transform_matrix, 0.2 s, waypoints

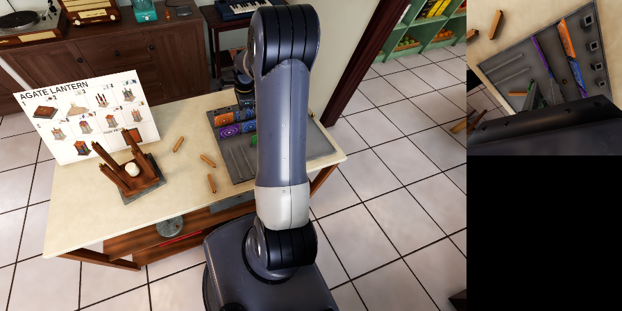R 554 -97 157, 1 2 -100, 99 -15 0, 22. Base. Camera 7 130 757, 52 -18 -84, -33 -94 0
matrix: 0.147 0.989 0.008 0.554 0.989 -0.147 0.020 -0.097 0.021 0.005 -1.000 0.157; gripper: 0.022
base: 0.000 0.000 0.000

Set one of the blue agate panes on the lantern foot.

matrix: 0.052 0.999 0.008 0.565 0.999 -0.052 0.003 -0.139 0.003 0.008 -1.000 0.135
